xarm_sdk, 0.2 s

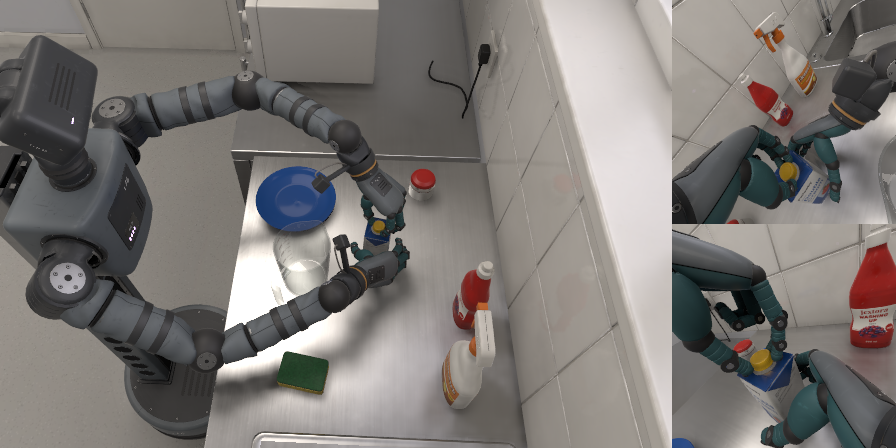R 604 54 55, -8 81 -58, 100 10 0, 84, tips 15 -3 124, 21 97 126, 4 96 125, -12 97 122, -28 97 106. L 605 55 137, 0 0 -100, -83 56 0, 21, tips 15 -28 124, 24 -63 126, 6 -64 125, -10 -40 64, -21 -39 58. Camera 545 -541 1059, -3 54 -84, 100 5 -1
right.set_servo_cartesian([603.5, 54.4, 55.5, -179.7, -54.7, 95.3])
right.set_gripper_position(744)
right.move_thumb(15.0, -2.6, 124.1)
right.move_index(21.0, 96.6, 125.6)
right.move_middle(4.0, 96.3, 125.3)
right.move_ring(-12.4, 96.9, 121.6)
right.move_little(-27.8, 96.8, 106.3)
left.set_servo_cartesian([604.5, 55.1, 136.6, 179.8, 0.1, -124.1])
left.set_gripper_position(183)
left.move_thumb(14.6, -27.7, 124.4)
left.move_index(23.5, -63.0, 125.6)
left.move_middle(6.3, -63.7, 125.0)
left.move_ring(-9.9, -40.0, 64.2)
left.move_little(-21.5, -39.1, 58.3)

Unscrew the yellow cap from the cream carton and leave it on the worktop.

right.set_servo_cartesian([603.6, 55.6, 54.8, -179.8, -54.7, 95.3])
right.set_gripper_position(746)
right.move_thumb(14.7, -2.8, 124.2)
right.move_index(21.0, 96.0, 125.5)
right.move_middle(4.0, 96.7, 125.3)
right.move_ring(-12.5, 97.4, 121.7)
right.move_little(-27.8, 97.1, 106.4)
left.set_servo_cartesian([604.7, 54.2, 137.0, 180.2, 0.3, -122.1])
left.set_gripper_position(43)
left.move_thumb(16.6, -40.8, 121.4)
left.move_index(22.5, -55.0, 123.6)
left.move_middle(6.3, -56.7, 123.0)
left.move_ring(-9.9, -40.0, 61.3)
left.move_little(-20.5, -40.1, 55.3)
